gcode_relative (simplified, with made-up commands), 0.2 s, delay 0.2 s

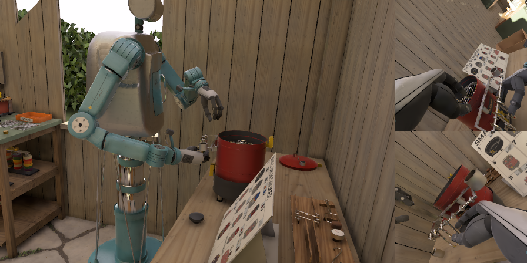R 340 -213 980, 28 96 -2, 92 -28 -29, 13, tips 15 33 125, 21 61 126, 5 61 126. L 376 -163 1107, 23 -26 -94, -60 72 -35, 21, tips 15 -29 125, 21 -64 125, 4 -65 125. Base. Camera 360 -1427 1401, -3 96 -27, 100 5 6

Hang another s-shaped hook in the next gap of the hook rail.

T1 G91 G1 X-7.7 Y-16.7 Z-0.4 A0.0 B0.0 C1.0 S13.0
T2 G91 G1 X0.0 Y0.0 Z0.0 A0.0 B0.0 C0.0 S20.5
